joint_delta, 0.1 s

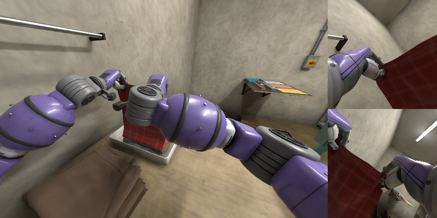R joints 114 5 -72 99 -6 -95 72, 632 83 307, 78 -5 -62, 62 -4 78, 0, tips 14 48 121, 25 50 125, 4 55 126, -12 47 122. L joints 90 52 -34 107 23 -50 43, 686 258 315, 78 -5 -62, -62 4 -78, 0, tips 14 -50 120, 22 -55 125, 4 -54 126, -13 -48 122. Torso joints 333. Base. Head 7 26. Camera 203 11 444, 89 11 -44, 12 -99 0

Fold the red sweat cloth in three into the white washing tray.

R491505495478497523507500t505519489i495485492m501488494 L499480491469492520491500t505483491i498517492m501510494r500500500 B500500500
